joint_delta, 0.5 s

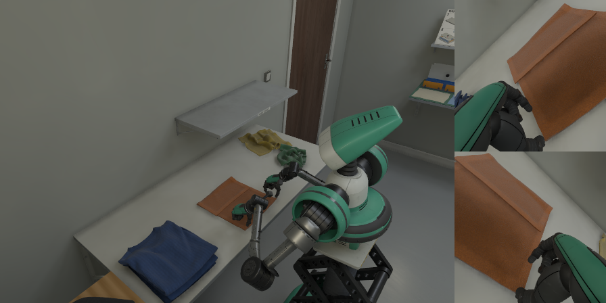R joints 9 18 -20 126 4 -86 23, 447 -141 46, 1 -1 -100, 100 6 1, 28, tips 15 17 124, 15 76 125, 6 44 74, -10 40 66, -21 39 60. L joints 30 46 -47 127 19 -80 55, 438 125 48, 1 0 -100, -100 7 -1, 27, tips 15 -17 124, 15 -76 125, 6 -44 74, -10 -40 66, -21 -40 60. Torso joints 261. Base. Camera -262 1045 1170, 55 -64 -53, -77 -64 -2

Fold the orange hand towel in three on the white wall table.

R501499500496504492499499t500500500i500500500m500500500r500500500l500500500 L499497499497506495499500t500500500i500500500m500500500r500500500l500500500 B500500500
